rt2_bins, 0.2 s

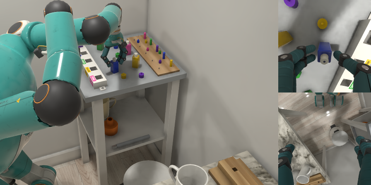R 299 -55 241, 0 0 -100, 0 100 0, 126, tips 0 -75 146, 12 74 147, -12 74 147. L 405 393 53, 0 -1 -100, -80 -60 0, 37, tips 0 28 145, 12 -27 146, -12 -27 146. Base. Camera 504 -875 847, 1 80 -60, 100 0 2

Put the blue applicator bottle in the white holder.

0 128 128 128 128 128 128 0 128 128 128 128 128 128 128 128 128 128 128 128 128 128 128 195 128 126 128 128 130 128 128 130 128 128 128 128
